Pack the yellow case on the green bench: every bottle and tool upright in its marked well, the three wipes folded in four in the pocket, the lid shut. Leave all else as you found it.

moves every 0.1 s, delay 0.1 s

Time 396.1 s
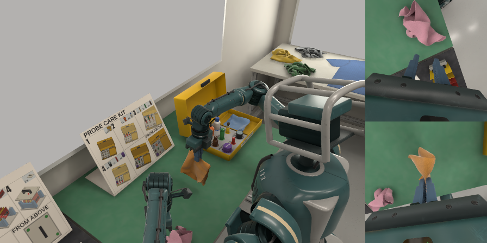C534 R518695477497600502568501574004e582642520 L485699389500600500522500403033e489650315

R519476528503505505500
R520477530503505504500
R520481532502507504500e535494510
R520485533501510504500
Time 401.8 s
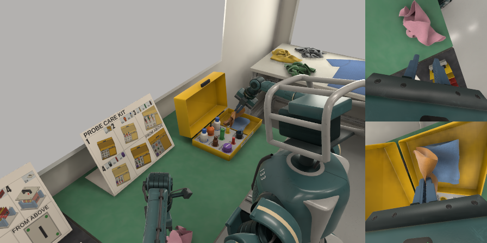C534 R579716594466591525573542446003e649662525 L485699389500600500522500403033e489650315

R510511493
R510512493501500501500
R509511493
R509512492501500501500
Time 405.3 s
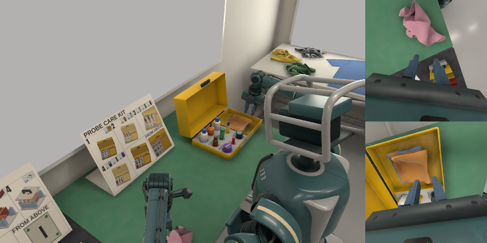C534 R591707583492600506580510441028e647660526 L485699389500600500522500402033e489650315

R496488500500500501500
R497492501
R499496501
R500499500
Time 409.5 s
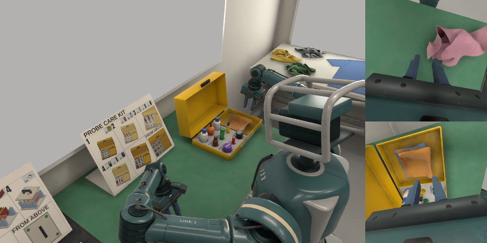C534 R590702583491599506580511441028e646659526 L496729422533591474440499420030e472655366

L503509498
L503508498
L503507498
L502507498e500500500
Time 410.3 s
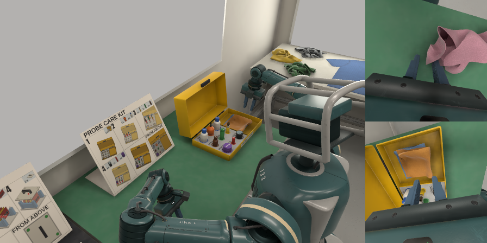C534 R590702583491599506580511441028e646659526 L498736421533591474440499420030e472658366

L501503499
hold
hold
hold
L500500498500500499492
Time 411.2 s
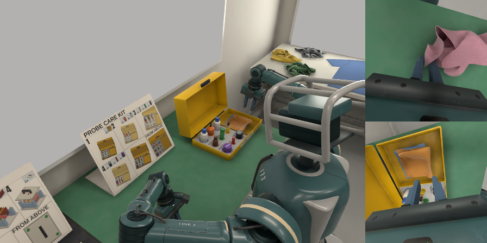C534 R590702583491599506580511441028e646659526 L498736419534591474440499420005e472658364

hold
hold
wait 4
L500498500500499501500
L500494501500498501500
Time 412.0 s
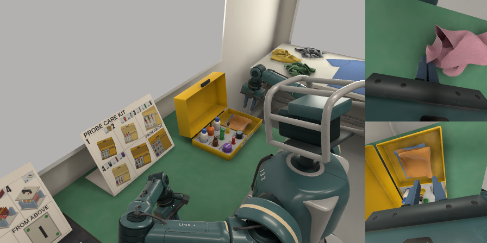C534 R590702583491599506580511441028e646659526 L498736419534591474441499420002e472658364

L499489504501497502500
L499484505501495503500
L499478507500493504500e501486498
L499474508500492504500e502483500
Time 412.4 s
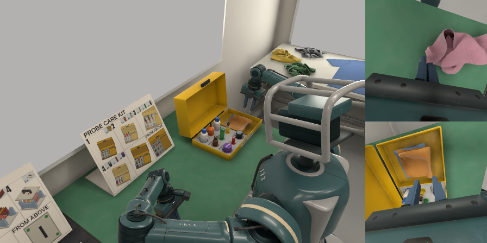C534 R590702583491599506580511441028e646659526 L498731420532592477446498416002e472654363

L499472509500491504500e503481501
L499471509500491505500e503483499
L500471510501491505500e503485500
L501472511501490505500e504483502
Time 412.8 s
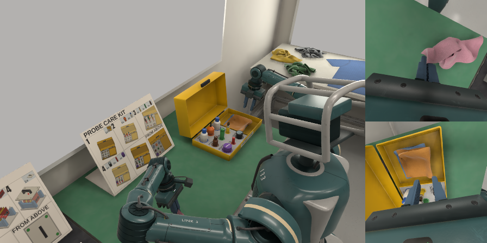C534 R590702583491599506580511441028e646659526 L497718425527594482458495409002e473647363

L501473513501488505500
L502473514501486506500
L502473514501486506500
L502473515501486506500
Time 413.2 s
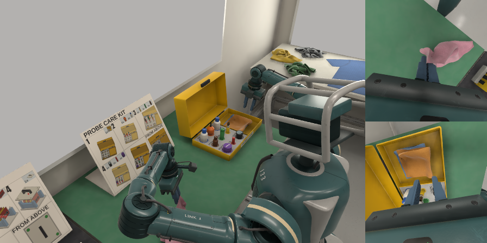C534 R590702583491599506580511441028e646659526 L498706430522597488476493403002e475639364

L502473515502486506500
L503474515502486507500e508480507
L503474515502486506500e510478508
L503474515501486506500
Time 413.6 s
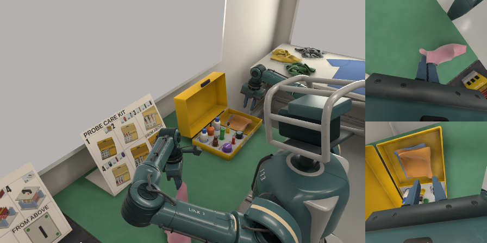C534 R590702583491599506580511441028e646659526 L499694437514599494498494400002e479631368

L502474515501485506500
L503474515502486506500
L504474515502486506500
L504475515501486506500
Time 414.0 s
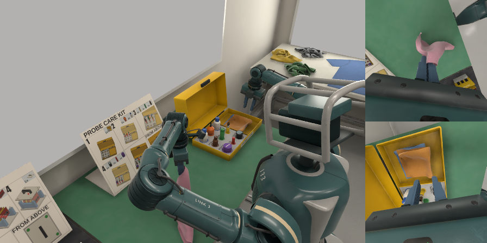C534 R590702583491599506580511441028e646659526 L500682444505600499520498402002e484623372

L505477515503486505500e514481510
L505479515505486504500
L505479515506486503500
L505480515506486503500
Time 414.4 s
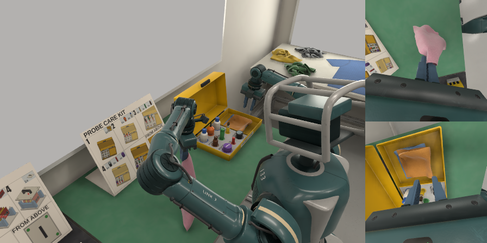C534 R590702583491599506580511441028e646659526 L502672451497600504541505409002e489616375

L506481515506486503500
L507481515506486503500
L507481516506486503500e515485506
L506481516507486503500e516485506
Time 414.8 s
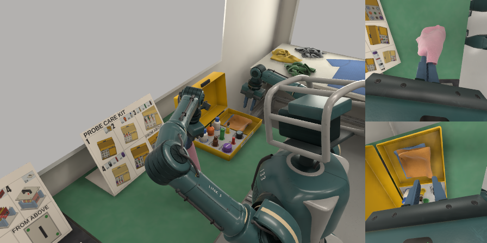C534 R590702583491599506580511441028e646659526 L505664457491599512559515421002e495610378

L506481515506486503500e515488506
L506482514506487502500e514490507
L505485512505490502500e513491506
L504489509504492502500
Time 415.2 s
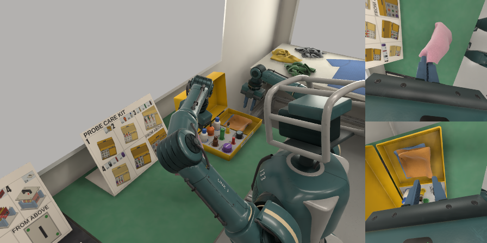C534 R590702583491599506580511441028e646659526 L507655464484597518573524436002e501605381

L502492506503494501500
L501495504502496501500
hold
hold
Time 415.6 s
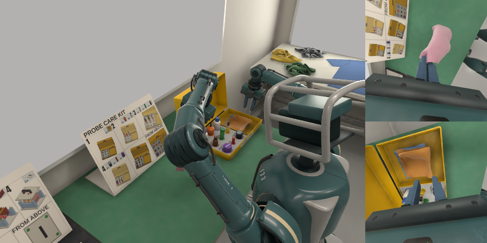C534 R590702583491599506580511441028e646659526 L508652466480596520577528443002e503604382

hold
hold
hold
hold
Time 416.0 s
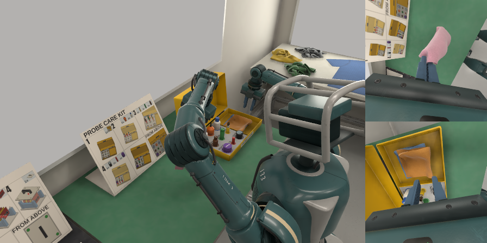C534 R590702583491599506580511441028e646659526 L508652466480596520577528443002e503604382

hold
hold
hold
hold
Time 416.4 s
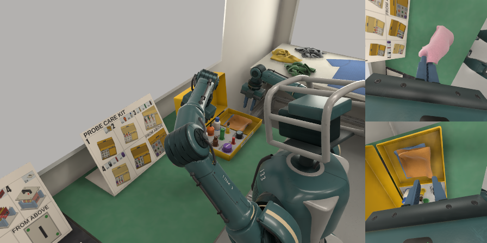C534 R590702583491599506580511441028e646659526 L508652466480596520577528443002e503604382

hold
hold
hold
hold
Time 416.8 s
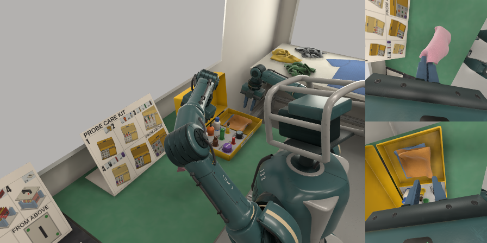C534 R590702583491599506580511441028e646659526 L508652466480596520577528443002e503604382

hold
hold
hold
hold
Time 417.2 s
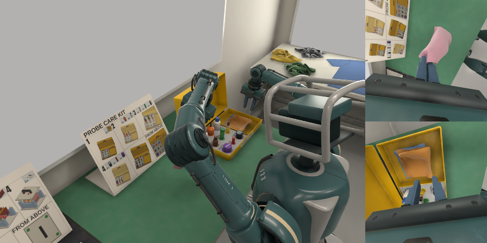C534 R590702583491599506580511441028e646659526 L508652466480596520577528443002e503604382

hold
hold
hold
hold
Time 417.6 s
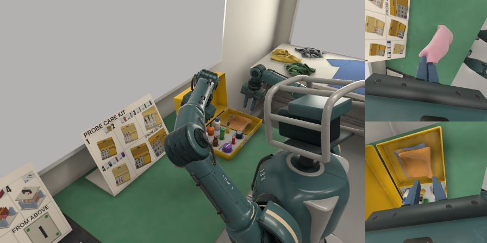C534 R590702583491599506580511441028e646659526 L508652466480596520577528443002e503604382

hold
hold
hold
hold
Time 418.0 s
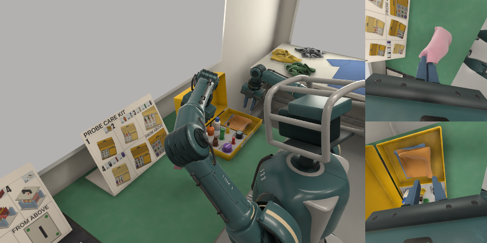C534 R590702583491599506580511441028e646659526 L508652466480596520577528443002e503604382

hold
hold
hold
hold
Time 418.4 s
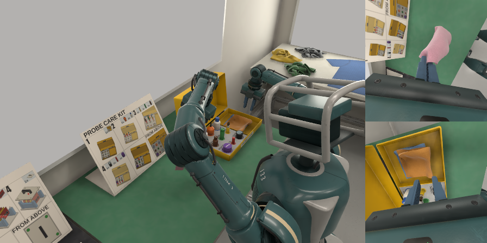C534 R590702583491599506580511441028e646659526 L508652466480596520577528443002e503604382

hold
hold
hold
hold
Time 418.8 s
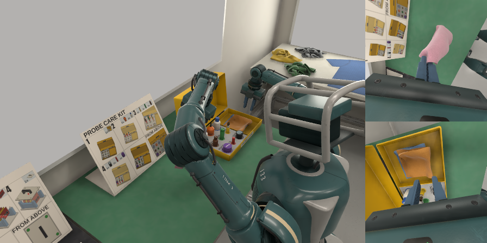C534 R590702583491599506580511441028e646659526 L508652466480596520577528443002e503604382

hold
hold
hold
hold
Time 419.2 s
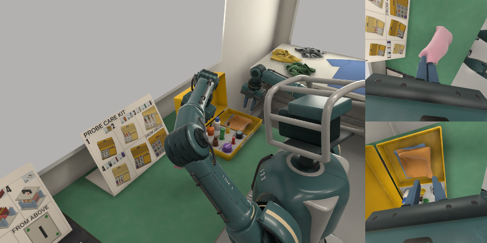C534 R590702583491599506580511441028e646659526 L508652466480596520577528443002e503604382

hold
hold
hold
hold
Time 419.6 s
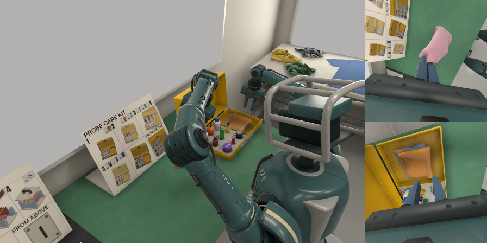C534 R590702583491599506580511441028e646659526 L508652466480596520577528443002e503604382

hold
hold
hold
hold
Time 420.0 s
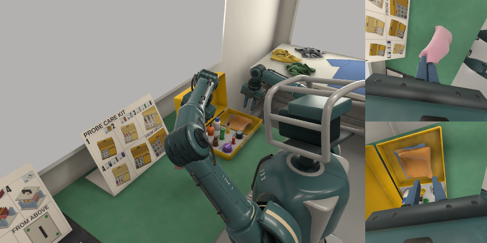C534 R590702583491599506580511441028e646659526 L508652466480596520577528443002e503604382

hold
hold
R499500498501498500500 L500500500500498499500
R499499496501497500500 L500500500500496499500
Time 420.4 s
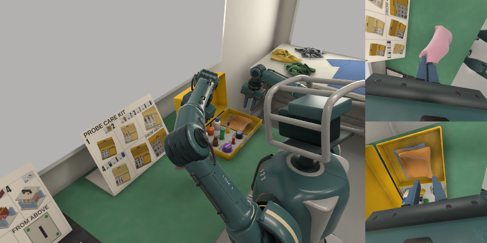C534 R590702583491599506580511441028e647659526 L508652466480596520578528443002e503604382

R498498493500494501500 L500500500501494498500
R496498490500491501500 L500500499501492497500
R495498486501488502500 L500500499501489496500
R494497483502485502500 L500500499502486496500
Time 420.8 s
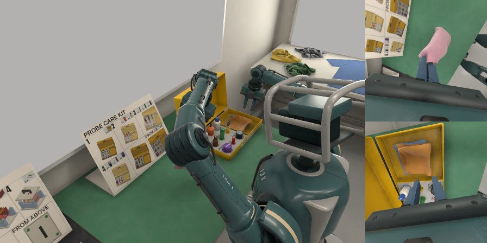C534 R588702579489599506586512451028e649660525 L508652466482597519584525452002e503604382

R493496482502484502500 L500500499502485496500e504496499
R493496481501484502500 L499500499502484495500
R492497481501483503500 L499500500503484495500
R493497481501483503500 L500500500503484495500
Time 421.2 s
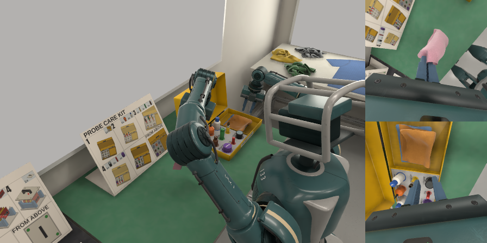C534 R585700571484599506595517473028e653660523 L508652466484597518595520474002e505603382

R493497481501484502500 L500500499502484495500
R493497480501483502500 L499500499502484495500e504497499
R493497481501483502500 L499500500502484495500
R493497481501484502500 L500500500502485495500
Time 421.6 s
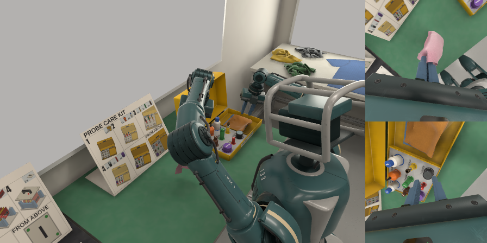C534 R582699563479598503598521499028e655661522 L507652465487598518599513499002e506602382

R493497480502484503500 L500500500502485495500
R493498480502483503500 L499500499503484495500
R493498480502483503500 L500500499502484495500e503497497
R492498480502484503500 L500500499502485494500
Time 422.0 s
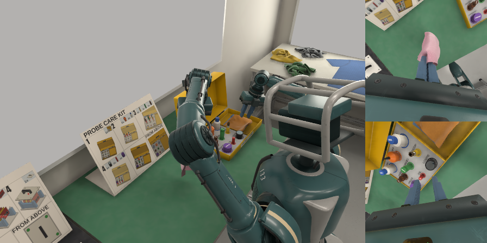C534 R579697554475597500594524525028e658661521 L507652465490598518597505523002e506601381

R492498479503485504500 L499500500502485492500
R492499478504485505500 L498500499501486491500e489508499
R491499478505485505500 L499501499500486491500
R491499478505485505500 L499501499500486490500
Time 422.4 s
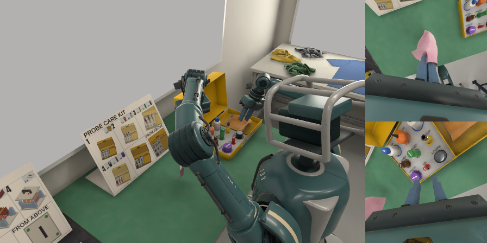C534 R575697545469595500584528547028e660662519 L507652465498598519589494544002e503603380

R492500478505485505500 L499500499501486490500
R491500477505485506500 L498500499501486491500e490507496
R490500477505485506500 L498500499501486491500
R492500479505486505500 L499501500501488491500
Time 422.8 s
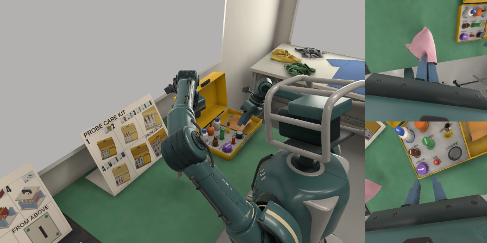C534 R571696535461592499568529567028e663663517 L507653465508598520576481562002e500606379

R495500487503491503500 L500501500500492494500
L500500500
hold
hold
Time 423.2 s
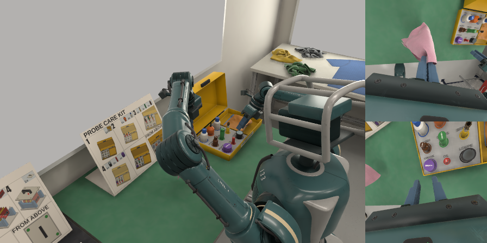C534 R569696530458591499559529575028e663663517 L506653465513597521568476569002e499606378

hold
R496500490502493502500 L499500500501494496500e491507498
R493500480505487505500 L499500500501488492500e486512496
R492500477506485505500 L498500499501487490500
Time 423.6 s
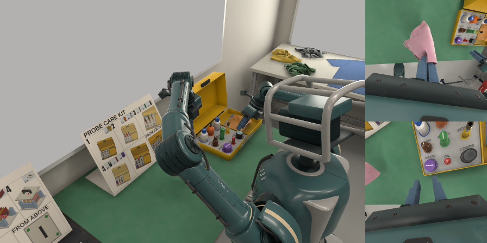C534 R567696527456590498553528580028e664663516 L506653465515596523563473573002e496609378

R492500477505485505500 L499500499501487490500e490509494
R491501477505485506500 L499500500501486490500e489511494
R491501478505485506500 L498500500500486491500
R490501478504485506500 L498500500499486490500
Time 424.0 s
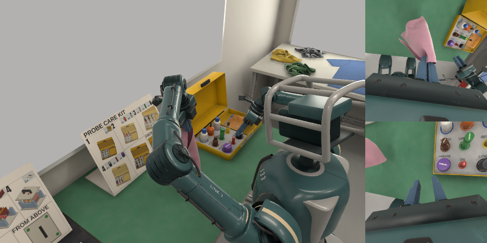C534 R563697517450586495531524592028e665663516 L505653464524593528541465584002e492613375

R490502478504486508500 L499500500498487490500e492508497
R490503479504486509500 L499500499497488490500e489512499
R490502479503487509500 L499500499496488489500e489514501
R489503479502487510500 L499501499496488489500e490514501
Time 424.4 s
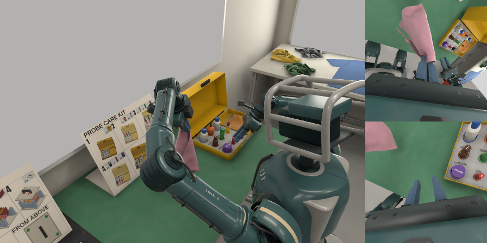C534 R559697508441580488507520598028e665663516 L505653464532590529519464591002e488617374

R489503479503486510500 L499501499495488489500e491514501
R490503479503486510500 L499500499495488489500e491513501
R490503479503487510500 L499500500495488489500
R490504479503487510500 L499501500495488489500e493511499
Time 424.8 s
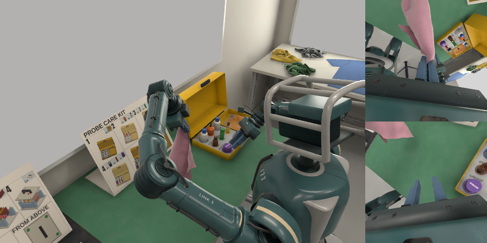C534 R554699499433571479485515598028e665664516 L505653464541586530495469595002e484623375

R490503479503486510500 L499501500496488490500e492514499
R490503480503487509500 L498500499496488490500e492514498
R491503481502488509500 L499500499495488489500e492514498
R493502483502489508500 L499500500495488489500
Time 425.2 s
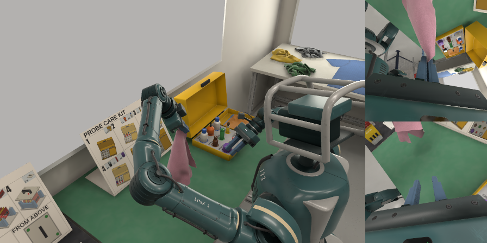C534 R549701489429563468464506593028e662664518 L504653464549581532473479594002e481629374

R495502488502492506500 L499501500496488489500e494510497
R496502491501494504500 L499500500496488489500e493514496
R498501495501496502500 L498500500496489490500
R499500498 L498500500496491492500e496509497
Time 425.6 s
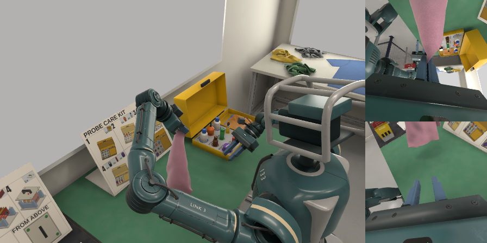C534 R547701484428558461453500588028e660664520 L504654464556575536454491589002e478633372

L499500500497493493500e496510498
L500500500498495495500
L500500500499497497500
hold
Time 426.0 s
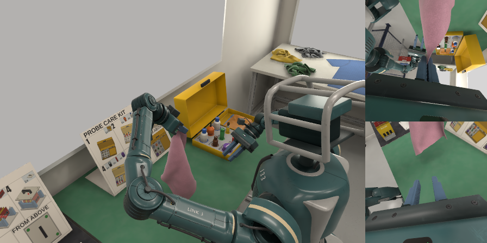C534 R547701484428558461452500588028e659664520 L503654464559571539445500584002e477636371

hold
hold
hold
hold
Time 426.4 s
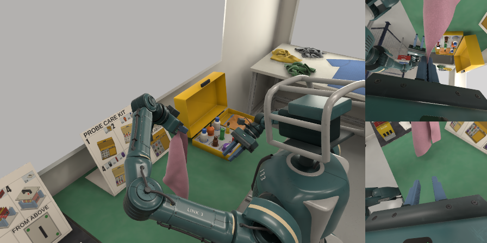C534 R547701484428558461452500588028e659664520 L503654464559571539445500584002e477636371

hold
hold
hold
hold
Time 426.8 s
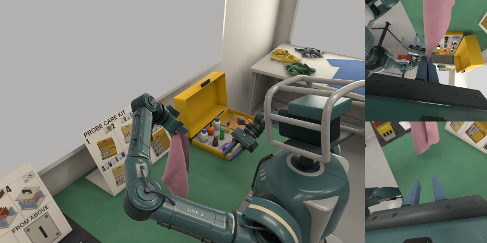C534 R547701484428558461452500588028e659664520 L503654464559571539445500584002e477636371

hold
hold
hold
hold
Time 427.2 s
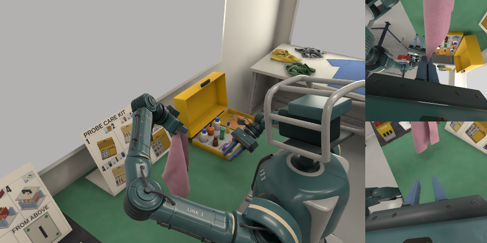C534 R547701484428558461452500588028e659664520 L503654464559571539445500584002e477636371

hold
hold
hold
hold
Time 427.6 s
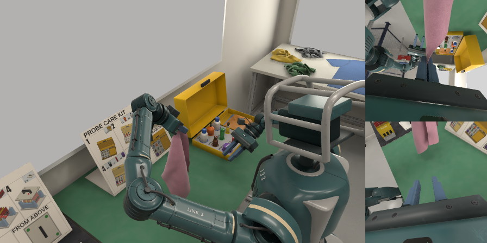C534 R547701484428558461452500588028e659664520 L503654464559571539445500584002e477636371

hold
hold
hold
hold
